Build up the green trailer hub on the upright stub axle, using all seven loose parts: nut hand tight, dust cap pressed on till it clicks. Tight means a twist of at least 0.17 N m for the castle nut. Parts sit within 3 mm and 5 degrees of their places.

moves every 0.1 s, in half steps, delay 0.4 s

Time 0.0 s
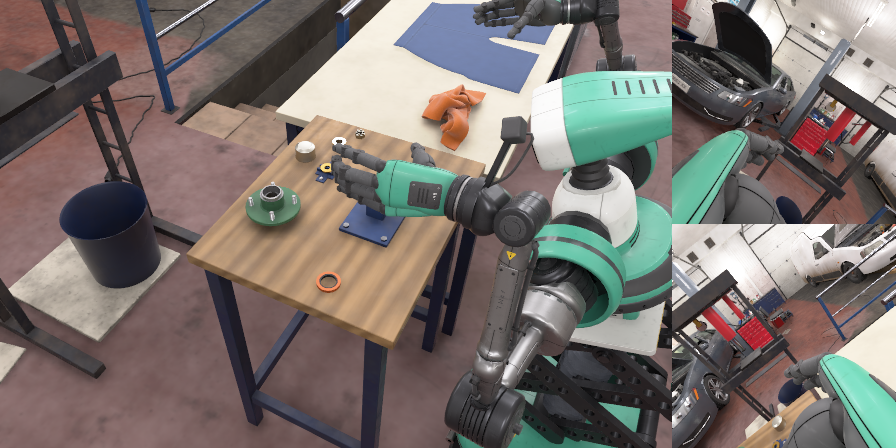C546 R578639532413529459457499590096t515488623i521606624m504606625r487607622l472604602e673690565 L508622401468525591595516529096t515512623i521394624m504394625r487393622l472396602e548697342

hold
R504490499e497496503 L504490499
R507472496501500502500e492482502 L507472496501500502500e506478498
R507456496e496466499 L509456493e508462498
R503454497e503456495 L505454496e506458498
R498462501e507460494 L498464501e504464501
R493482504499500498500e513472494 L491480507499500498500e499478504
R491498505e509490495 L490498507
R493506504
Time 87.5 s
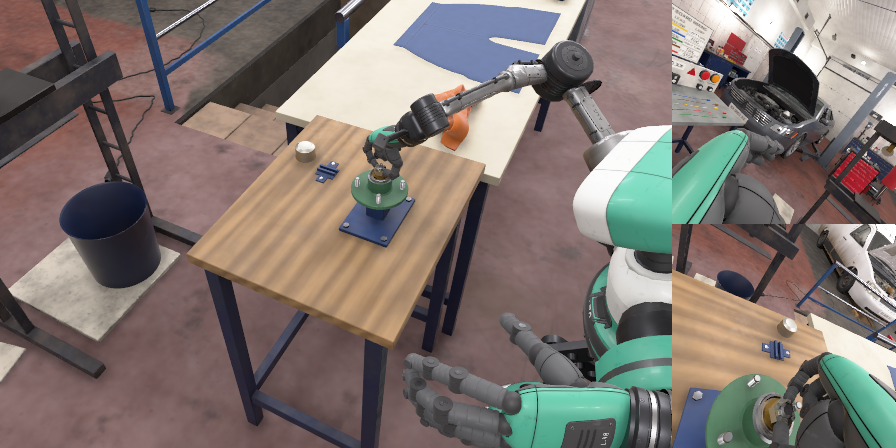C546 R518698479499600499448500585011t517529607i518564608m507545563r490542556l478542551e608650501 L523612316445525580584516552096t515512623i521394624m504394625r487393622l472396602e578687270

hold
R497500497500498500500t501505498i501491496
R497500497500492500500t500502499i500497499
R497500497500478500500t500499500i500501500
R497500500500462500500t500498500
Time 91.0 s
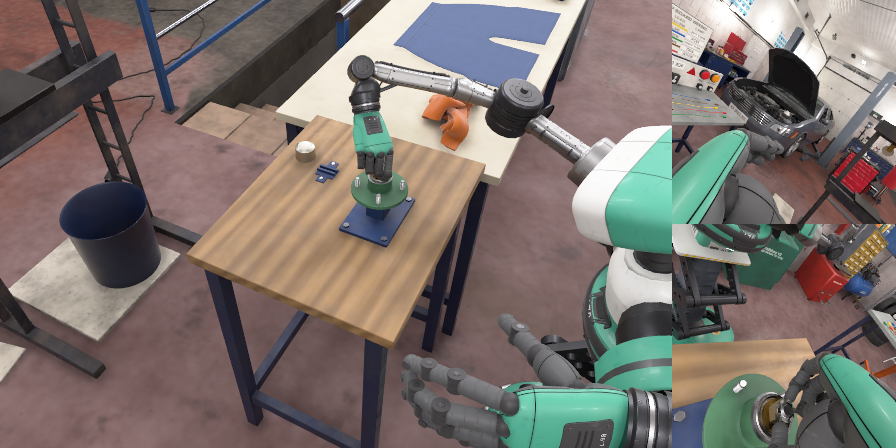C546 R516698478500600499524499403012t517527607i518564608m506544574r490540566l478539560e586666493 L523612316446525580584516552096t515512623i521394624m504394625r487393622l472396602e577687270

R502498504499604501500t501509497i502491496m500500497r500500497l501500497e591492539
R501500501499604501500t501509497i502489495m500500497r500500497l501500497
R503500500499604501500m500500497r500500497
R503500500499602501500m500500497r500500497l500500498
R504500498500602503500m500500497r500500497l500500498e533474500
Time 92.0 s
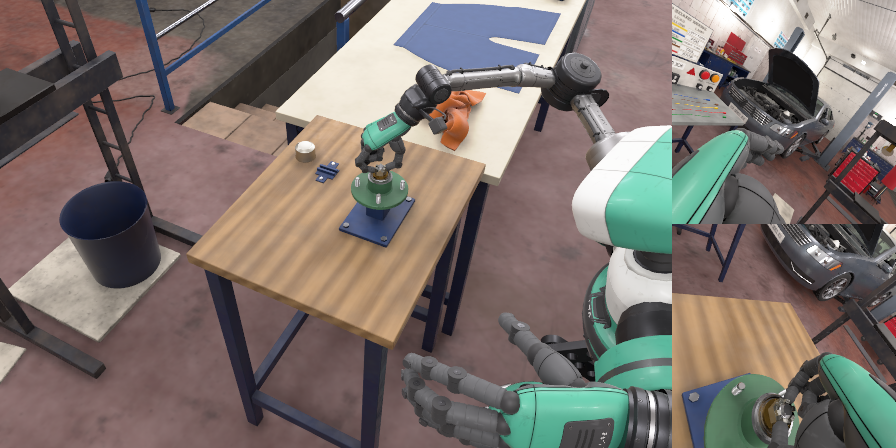C546 R517698479500600500400500491011t517528607i518564608m507544567r490540559l479539554e619662511 L523612317446525580584516552096t515512623i521394624m504394625r487393622l472396602e577687270

R498502493501604499500
R498502493501602499500m500501499r499502499l500501499
R498502493501596499500e426470439
R497502494501562499500
hold
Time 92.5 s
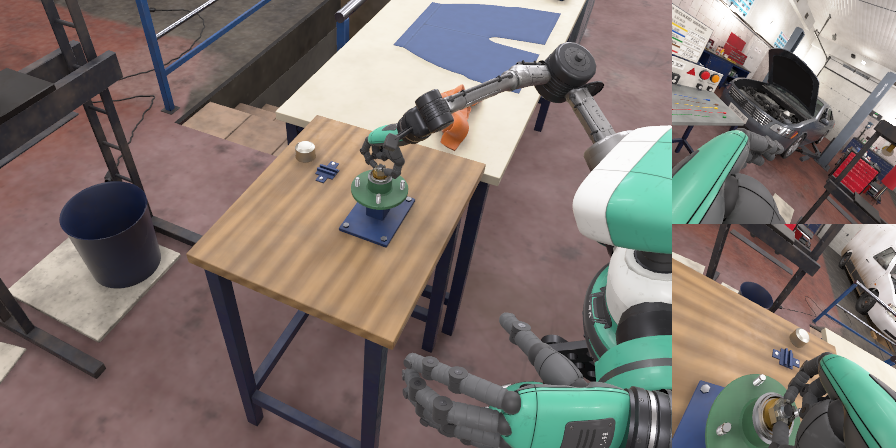C546 R518698479500600499434501575011t517528607i518564608m507544563r490541557l478541551e611653504 L523612317446525580584516552096t515512623i521394624m504394625r487393622l472396602e577687270

hold
hold
R496502496501498499500t501506497i501492496
R496502496501492499500t500502499i500497499
R497500497500478500500t500499500i500501500
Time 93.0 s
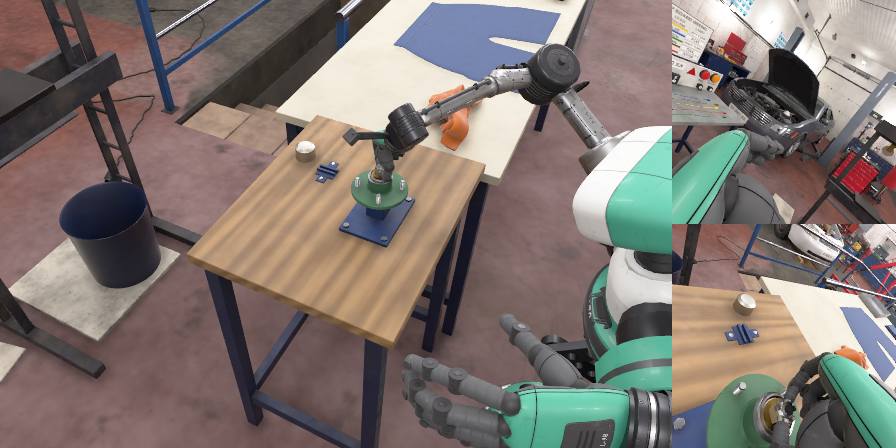C546 R518698479499600500483500599011t516529607i517564608m507545563r490542556l478542551e598647493 L523612316446525580584516552096t515512623i521394624m504394625r487393622l472396602e577687270

R497500500500460500500t500498500i500501500
R499500501500432500500t500497501i500502500e547514537
R499498501500408500500t500497501i500502500
R500498503500398500500t500496500i500505499m500500502r500499501l500499501
R499500504500396500500i499503499m500499506r500497503e566544546
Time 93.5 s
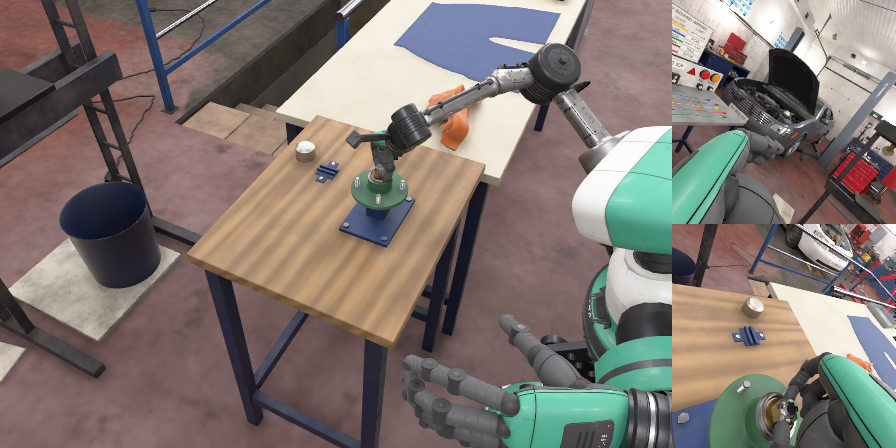C546 R517698478500600500472500596012t516528606i517565609m507545563r490542556l478542551e599647494 L523612316446525580584516552096t515512623i521394624m504394625r487393622l472396602e578687270

R497500503500394500500t501499499m500498507r500498506l500499504
R497498500500394500500m500499507l501498505
R499500501499394501500m500500505l501499505e525538520
R499500501499394501500m500500504r500500502
R499498501499394501500r500500502l500500503
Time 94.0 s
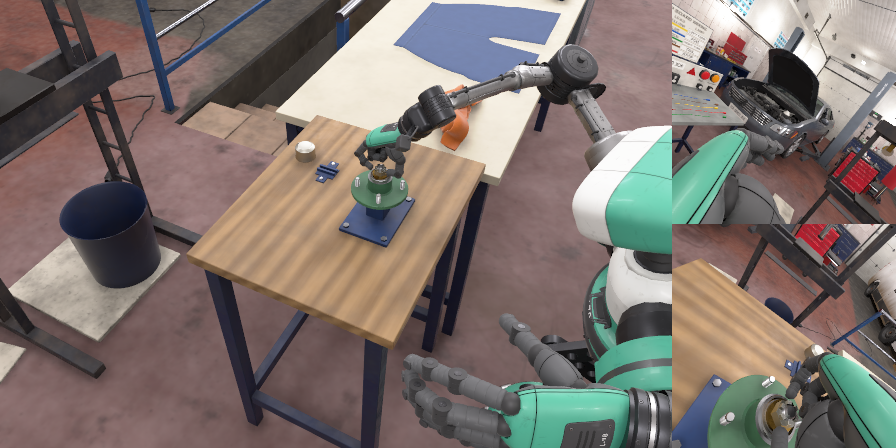C546 R517698479501600500410500543019t516523607i517570608m507544567r490540558l478541552e614655506 L523612316446525580584516552096t515512623i521394624m504394625r487393622l472396602e577687270

R497500500499394501500r500500502
R499500499499394501500r500500502e443512486
R499500499499394499500r500500502l501500501
R500498497499394499500
R498500496499394499500e402500447
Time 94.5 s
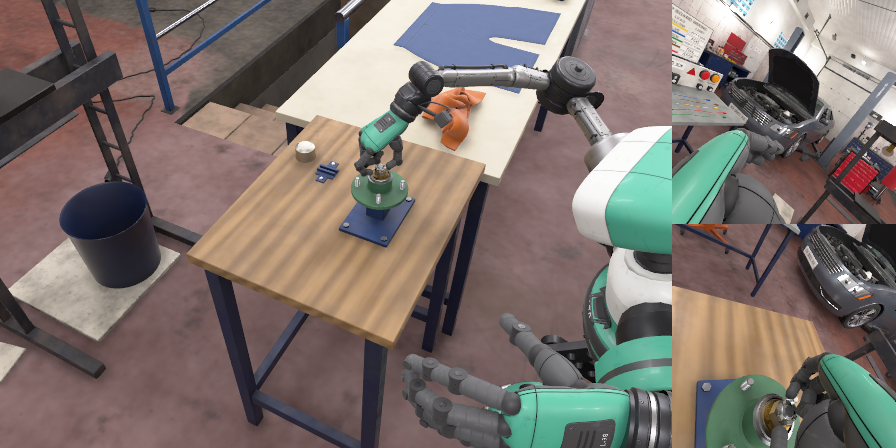C546 R517698479500600501414501450018t517524606i517570608m507543574r490540564l478539558e617664511 L523612316446525580584516552096t515512623i521394624m504394625r487393622l472396602e578687269

R500500494500394500500
R501500496501400499500
R501500496500436497500
R503500497500476497500
R503500500
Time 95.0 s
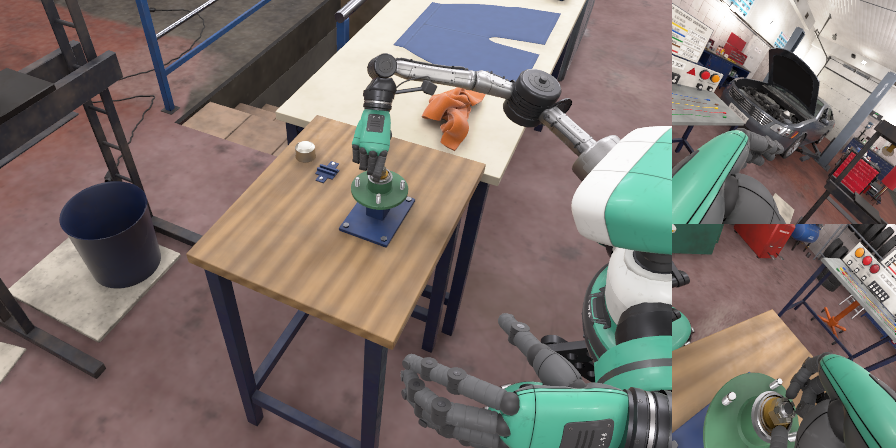C546 R516698479499600500493500400018t517524606i517570608m507543574r490540566l479539560e597666502 L523612316446525580584516552096t515512623i521394624m504394625r487393622l472396602e578687269

hold
hold
R500500500501498499500t500503500i500497500
R501498501500494500500t501505500i501495500
R501498501500494500500i501495500
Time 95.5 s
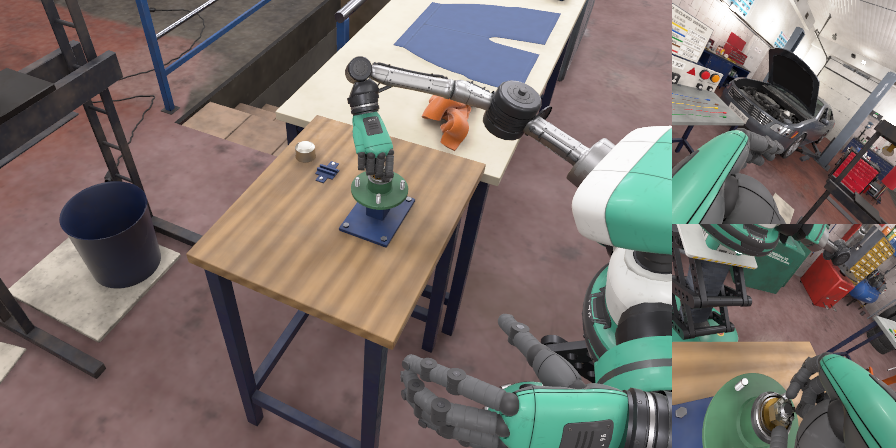C546 R516698478500600499530499405018t517524606i517570608m507543574r490540566l479539560e585667492 L523612316446525580584516552096t515512623i521394624m504394625r487393622l472396602e577687270

R500500500500500500500i500495500
R500500500500524500500t500500501i500495500
R500500500500552500500t499499500i500498499e550494546
R500498503500580500500t500503498i501496497m500500498r500500498l500500498
R502500504500596500500t501508496i502493496m500500497r500500497
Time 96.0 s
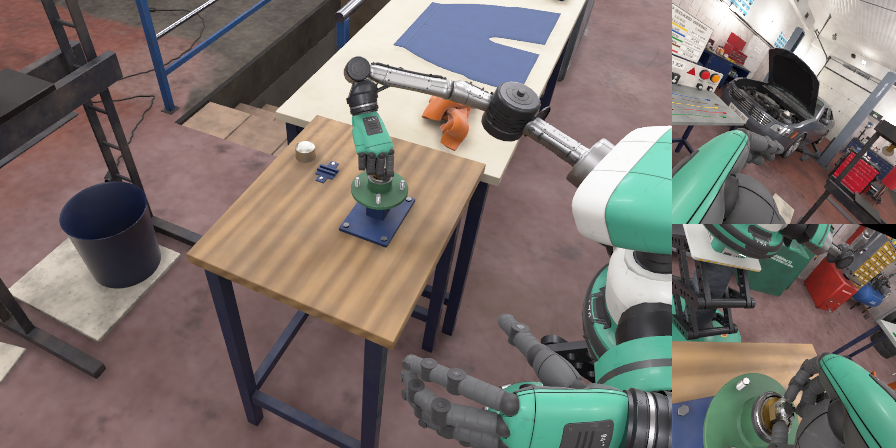C546 R516698478500600499533499406011t518528606i518565608m507543574r490540566l479539560e584667491 L523612316446525580584516552096t515512623i521394624m504394625r487393622l472396602e577687270

R502498504499604501500m500500497r500500497l501500497e599500560
R503498503499606501500t501509496i501490496m500500497r500500497
R504498501499606501500i501490496m500500497r500500497l501501497e589488532
R503498500499606501500m500500497r500500497
R501500499499606501500m500500497r500501497l500500498
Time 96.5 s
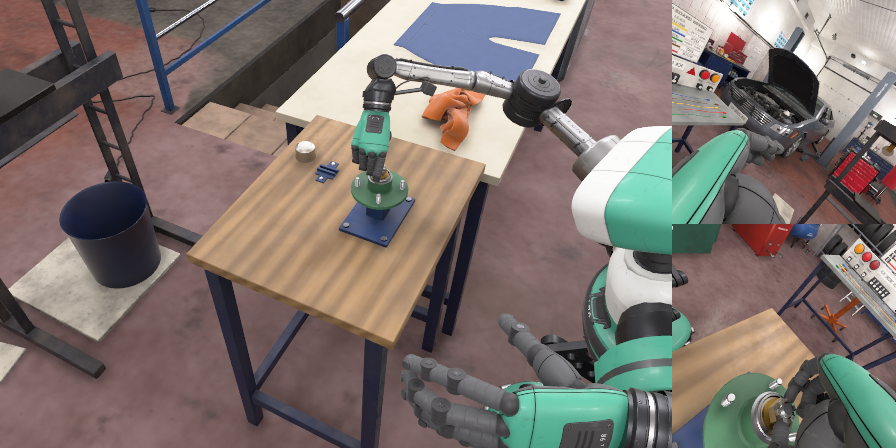C546 R516698479501600501472501404010t517528606i518564607m507543572r490540564l479539558e597666502 L523612316446525580584516552096t515512623i521394624m504394625r487393622l472396602e577687270

R503500497499606501500m500500497r500501497l500500498
R501500496501606501500
R501500496500606500500m500500497r500501498l500501498e491460483
R500500494500606500500
R500500494500606500500
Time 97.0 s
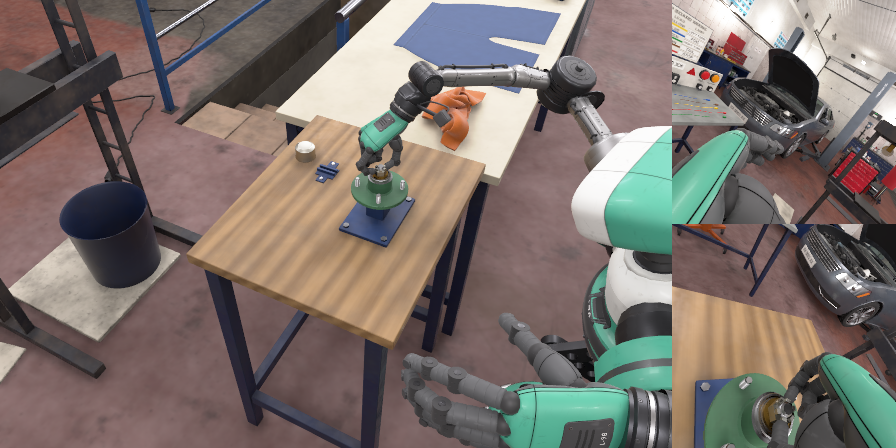C546 R517698479500600500405500468010t518529606i518564608m507543567r490540559l479540554e617664511 L523612317446525580584516552096t515512623i521394624m504394625r487393622l472396602e578687269

R498500493503606500500m500501499r500501499l500501499
R497500494501606499500
R497500494501606499500
R497502494501598499500e422474440
R497500494501562499500
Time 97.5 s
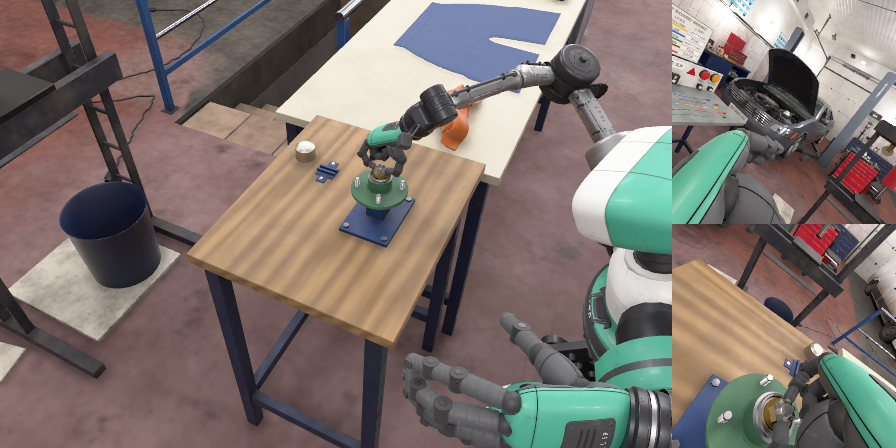C546 R518698479500600499420500560010t517529606i518564608m507543564r490541557l478541552e615655507 L523612317446525580584516552096t515512623i521394624m504394625r487393622l472396602e578687269

R496500496501524499500
hold
hold
R494500497500498500500t501506498i501492497m500501500r500501500
R494500497500492500500t500502499i500497499m500501500
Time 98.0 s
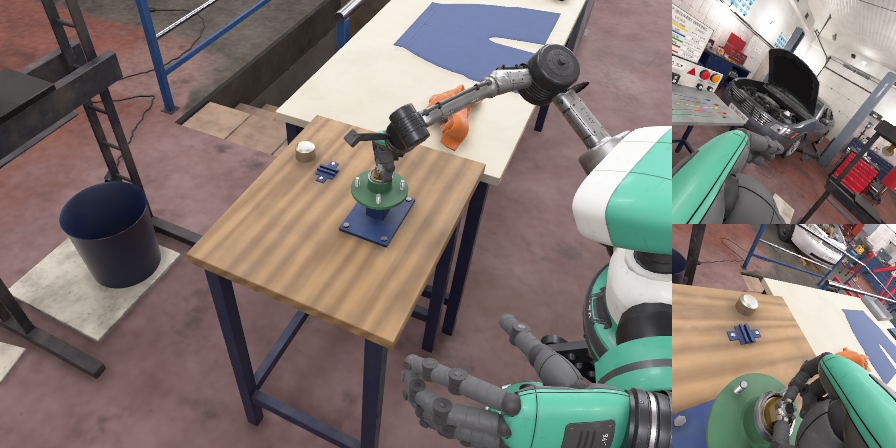C546 R518699479500600500483500599010t517529606i517564608m507544563r490542556l478542551e599648494 L523612316446525580584516552096t515512623i521394624m504394625r487393622l472396602e577687270

R496500499500478500500t500499500i500501500m500499500r500499500
R497500500500460500500m500499500r500499500
R497500503500434500500t501497500i500502499e549510536
R497500503500412500500t500497501i500502500
R500498503500400500500t499495501i499505500m500500502r500500501l500499501
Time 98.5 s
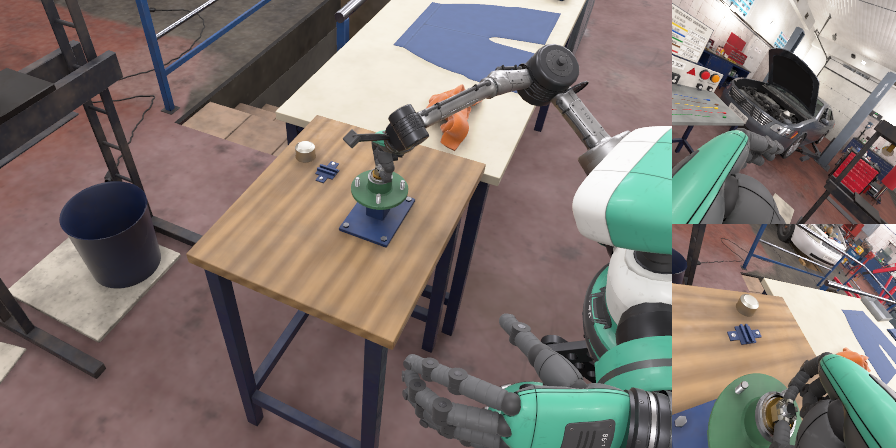C546 R518699479500600500479500598010t516529606i517565609m507545563r490543556l478542551e598648494 L523612316446525580584516552096t515512623i521394624m504394625r487393622l472396602e577687270

R500498503500396500500t499495501i499504500m500500506r500498503l501498503e566544546
R499498501500396500500t500496499i500502499m500499508r500499506l501498505
R499498501499398501500t501500499m500500506
R499498501499398501500m500500505r500500503e527540521
R499500501499398501500r500500502l500500502
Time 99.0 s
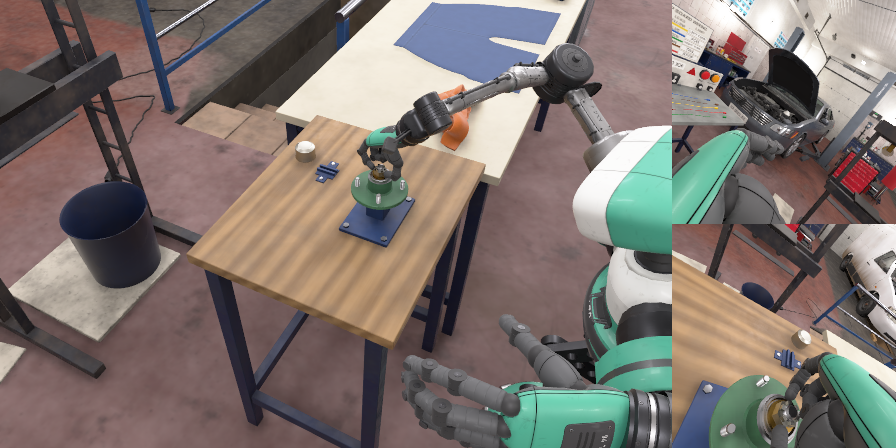C546 R517699479501600500420500560018t516524607i517569608m507544564r490542557l478541552e610653504 L523612316446525580584516552096t515512623i521394624m504394625r487393622l472396602e577687270

R497500500499398501500t500501500r500500502
R497500500499396501500l500500502e466518496
R497498500499396501500m500500501r499500502l500500502
R499498499500396500500
R500500497499396499500r500500502e418502466
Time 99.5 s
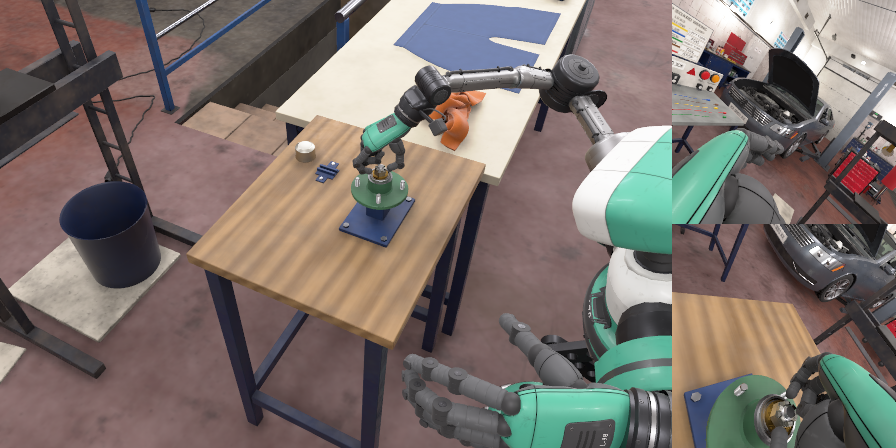C546 R517698479500600501404501471019t517523606i517570607m507543573r491540563l479539557e619663511 L523612316446525580584516552096t515512623i521394624m504394625r487393622l472396602e577687270

R500500494499398499500
R500498494500398500500
R501500496501404499500
R501500496500438497500
R501500499500476497500
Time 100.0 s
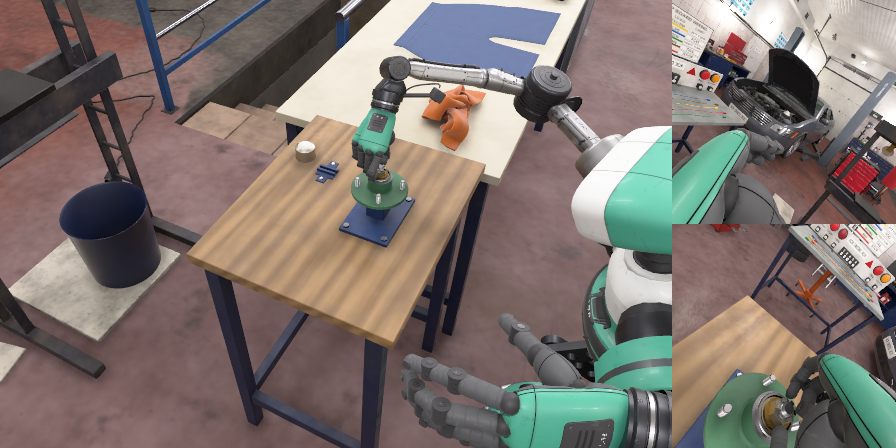C546 R516698479499600500467500406018t517524606i517570607m507543574r490540566l478539559e604666506 L523612316446525580584516552096t515512623i521394624m504394625r487393622l472396602e578687269

hold
R503498500
hold
hold
hold
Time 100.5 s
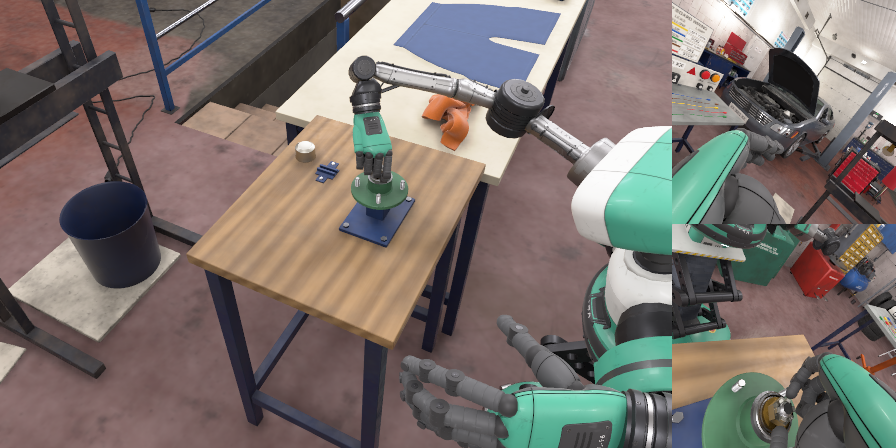C546 R516698478499600499522500402018t517524606i517570607m507543574r490541566l478539559e587667494 L523612316446525580584516552096t515512623i521394624m504394625r487393622l472396602e577687270

R500500500
hold
hold
hold
R501500499500498500500t501505500i501495500
R499500499500494500500
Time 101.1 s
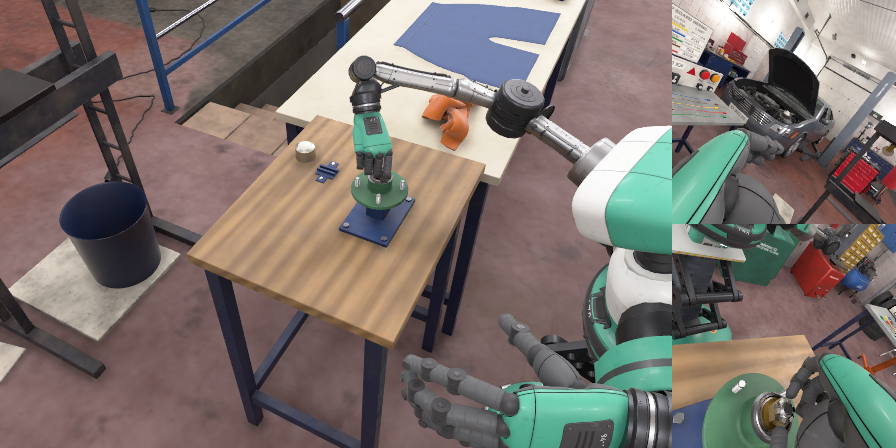C546 R516698478500600500522500402018t517524606i517570607m507543574r490541566l478539559e587667494 L523612316446525580584516552096t515512623i521394624m504394625r487393622l472396602e577687270

R499500499500494500500i500495500
R500500500500500500500t500497500i500495500
R501500501500524500500t499497500i500495500e527492521
R501500501500552500500t499498500i500501500
R502498504500578500500t500503499i501498499m500500499r500500499
R500498506499596501500t500508498i501494497m500500497r500500497l501500497
R502498504499602501500t501510497i501491496e597498550
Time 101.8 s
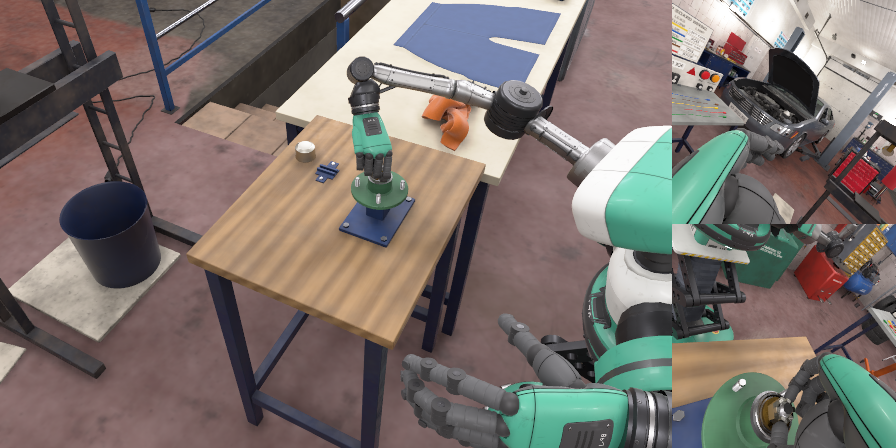C546 R516698478500600500524500403012t518527606i518564608m507543574r490541566l478539559e586667493 L523612316446525580584516552096t515512623i521394624m504394625r487393622l472396602e577687270

R501498501499604501500t501508497m500500497r500500497
R503498500499604501500t501509497i502490496m500500497r500500497l501500498
R503500500499602501500t501509496m500500497l501500498e567488518
R503500497499602501500m500500497r500500497l500500498
R503500497499602501500m500500497r500500497l500500498
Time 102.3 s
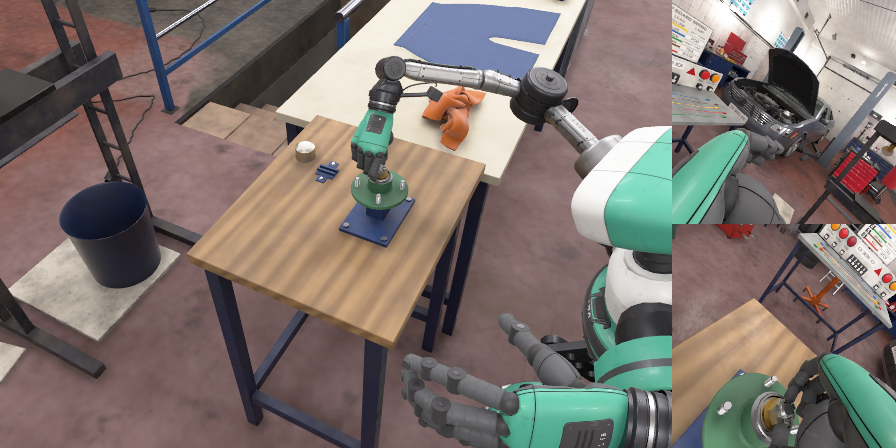C546 R516699479501600501456501410011t517527606i518564608m507543572r490540564l479539557e604666506 L523612317446525580584516552096t515512623i521394624m504394625r487393622l472396602e577687270

R503500494499602501500e510470492
R503500494501604501500m500500497r500501497l500501498
R501500493501604501500
R498500493500602500500e451450464
R498500493500602500500m500501498r499501499l500501499
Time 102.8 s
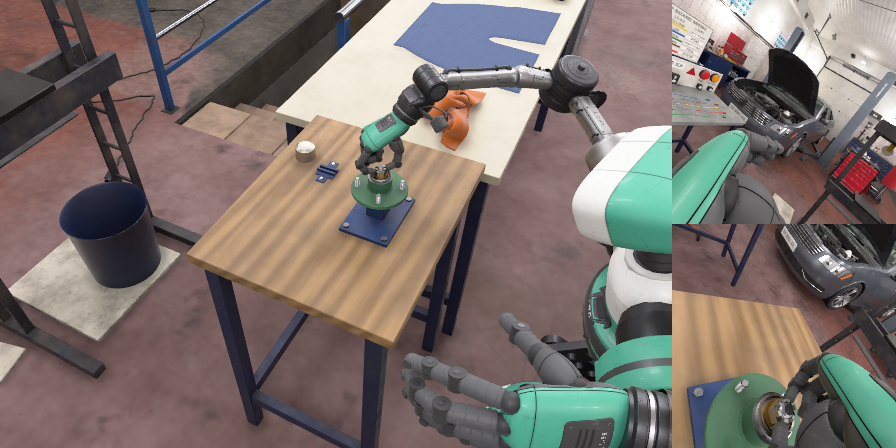C546 R517699479501600500402501482011t517528607i518564608m507543567r491540560l479539554e619663511 L523612317446525580584516552096t515512623i521394624m504394625r487393622l472396602e577687270

R500500494503604500500
R500500494501604499500e425462440
R500500494501596499500t501507497m500501500r500502499l500501499
R498500496501560499500
R498500496500524500500
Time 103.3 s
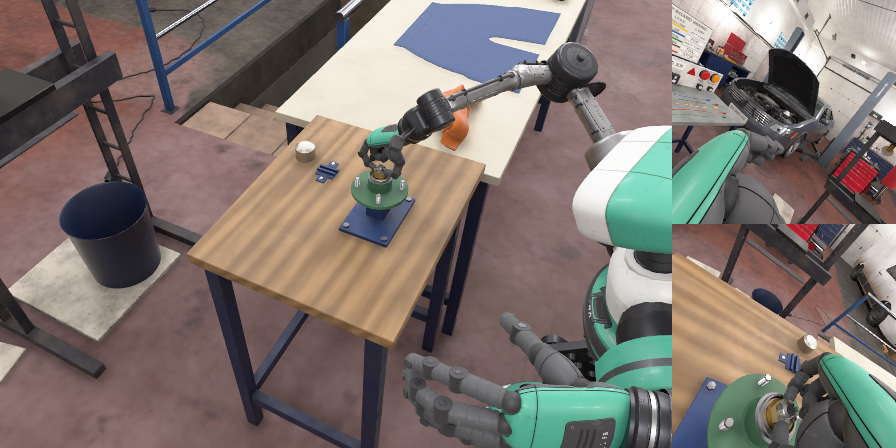C546 R517699479500600499427501569010t517529606i518563608m507544564r490541557l479540552e611652504 L523612316445525580584516552096t515512623i521394624m504394625r487393622l472396602e577687270

hold
hold
R498500496501496499500t501505498i501492496
R498500496501492499500t500502499i500497499
R497498497500478500500t500499500i500501500
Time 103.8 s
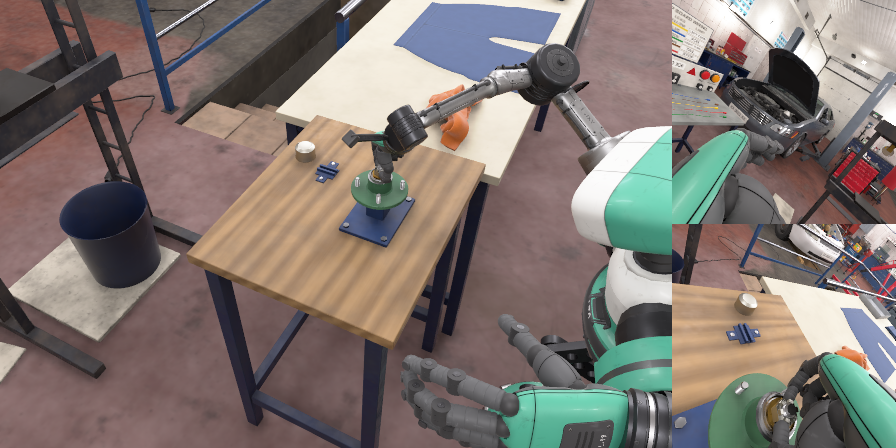C546 R518699479500600500484500599011t517529606i518564608m507545563r490543556l478542550e598647493 L523612316446525580584516552096t515512623i521394624m504394625r487393622l472396602e578687269

R497498497500460500500t500498500
R497498500500434500500t500497501i501502500e549510536
R499500501500412500500t500497500i500502499
R500500503500402500500t499496500i499505499m500499502r500499501l500499501
R500498503500398500500t500497500i499504500m500499505r500499502l501497503e565544548
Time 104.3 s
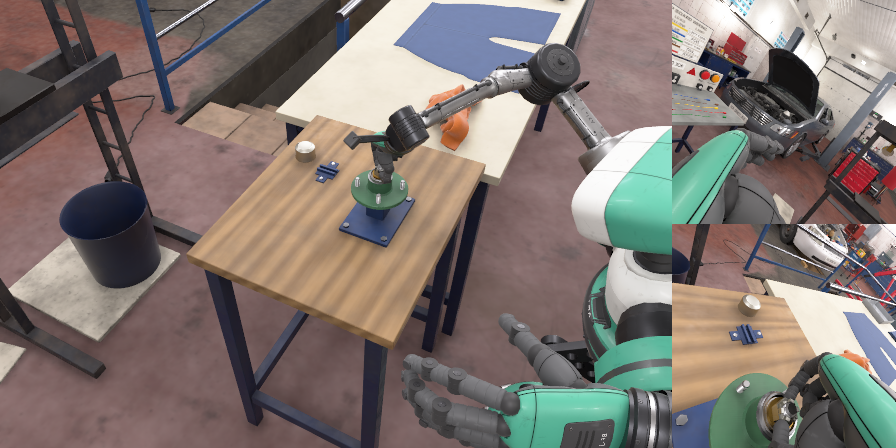C546 R517699478500600500476500597011t517529606i517565609m507545563r490543556l478542550e599647494 L523612316446525580584516552096t515512623i521394624m504394625r487393622l472396602e578687270

R499498501500398500500i499502500m500498507r500498506l500499504
R499498501499398501500m500499507r500499504l500499503
R499500501499398501500m500500506r500497504l501499505e529536521
R497500503499398501500r500498504l501499504
R497498500499398501500l501500504
